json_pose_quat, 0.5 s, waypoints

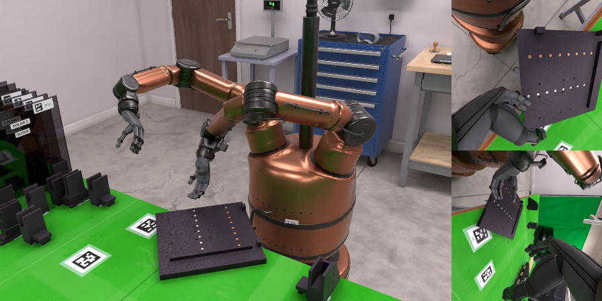R 440 -404 234, 67 -2 -74, 4 100 1, 71, tips 13 -2 104, 18 81 105, 3 81 105, -11 81 102. L 349 -225 89, 98 6 -18, 19 -6 98, 48, tips 13 -9 105, 18 -69 106, 3 -70 105, -10 -71 102. Camera 1243 542 768, -74 -52 -42, -56 83 -4
{"right": {"position": [0.440, -0.404, 0.234], "rotation": [0.358, 0.020, 0.933, -0.003], "gripper": 0.071, "thumb": [0.013, -0.002, 0.104], "index": [0.018, 0.081, 0.105], "middle": [0.003, 0.081, 0.105], "ring": [-0.011, 0.081, 0.102]}, "left": {"position": [0.349, -0.225, 0.089], "rotation": [0.421, 0.544, 0.544, 0.481], "gripper": 0.048, "thumb": [0.013, -0.009, 0.105], "index": [0.018, -0.069, 0.106], "middle": [0.003, -0.070, 0.105], "ring": [-0.010, -0.071, 0.102]}}

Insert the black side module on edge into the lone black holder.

{"right": {"position": [0.438, -0.422, 0.234], "rotation": [0.357, 0.006, 0.934, 0.004], "thumb": [0.013, -0.003, 0.104]}, "left": {"position": [0.304, -0.252, 0.009], "rotation": [0.472, 0.480, 0.532, 0.514], "index": [0.018, -0.069, 0.105], "ring": [-0.010, -0.070, 0.102]}}
